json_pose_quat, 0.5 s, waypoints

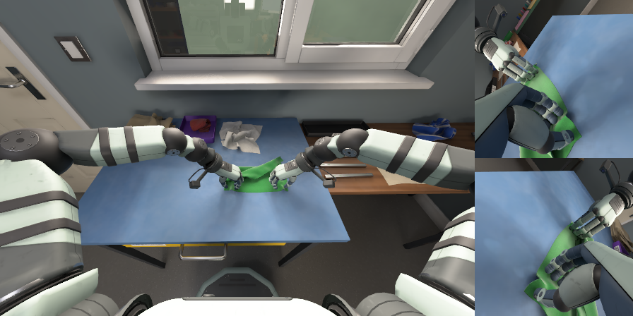R 432 -157 833, -1 0 -100, 1 100 0, 22, tips 12 21 105, 18 57 105, 3 56 105, -10 54 102. L 431 22 833, 0 -1 -100, 0 100 -1, 21, tips 12 -21 105, 18 -55 106, 3 -54 105, -10 -54 102. Base. Head 0 49. Camera 131 0 1329, 66 0 -75, 0 -100 0
{"right": {"position": [0.432, -0.157, 0.833], "rotation": [0.003, -0.003, -1.000, 0.001], "gripper": 0.022, "thumb": [0.012, 0.021, 0.105], "index": [0.018, 0.057, 0.105], "middle": [0.003, 0.056, 0.105], "ring": [-0.010, 0.054, 0.102]}, "left": {"position": [0.431, 0.022, 0.833], "rotation": [0.001, 0.000, 1.000, -0.003], "gripper": 0.021, "thumb": [0.012, -0.021, 0.105], "index": [0.018, -0.055, 0.106], "middle": [0.003, -0.054, 0.105], "ring": [-0.010, -0.054, 0.102]}, "base": [0.000, 0.000, 0.000], "head": [0.001, 0.849]}

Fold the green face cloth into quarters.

{"right": {"position": [0.432, -0.153, 0.828], "rotation": [0.005, -0.003, -1.000, 0.002], "gripper": 0.006, "thumb": [0.012, 0.030, 0.105], "index": [0.018, 0.049, 0.105], "middle": [0.003, 0.047, 0.105], "ring": [-0.010, 0.045, 0.102]}, "left": {"position": [0.431, 0.018, 0.829], "rotation": [0.000, 0.000, 1.000, -0.002], "gripper": 0.001, "thumb": [0.012, -0.031, 0.105], "index": [0.018, -0.043, 0.105], "middle": [0.003, -0.044, 0.106], "ring": [-0.010, -0.044, 0.102]}}
